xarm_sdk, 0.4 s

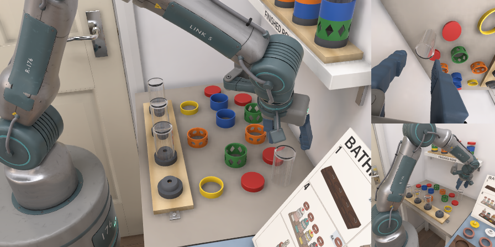R 578 88 123, 9 40 -91, -97 25 1, 58. Camera 509 -570 639, -16 79 -59, 99 16 -5
arm.set_servo_cartesian([577.6, 87.9, 123.4, 179.2, 23.9, -104.6])
arm.set_gripper_position(544)

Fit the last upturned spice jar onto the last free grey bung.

arm.set_servo_cartesian([578.8, 88.6, 91.3, 179.2, 23.9, -104.6])
